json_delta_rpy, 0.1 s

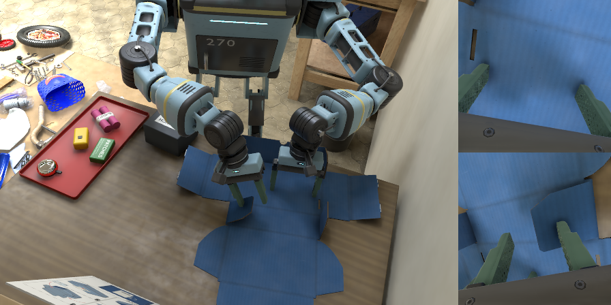R 665 51 57, 28 39 -88, -12 -89 -44, 53. L 591 169 16, 18 -2 -98, -13 -99 0, 104. Base. Camera 1291 -36 906, -68 2 -73, -2 100 5

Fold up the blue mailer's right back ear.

{"right": {"position": {"x": 0.1, "y": 2.6, "z": -7.0}, "rotation": {"roll": 0.3, "pitch": -0.1, "yaw": 0.0}}, "left": {"grip": 0.95}}
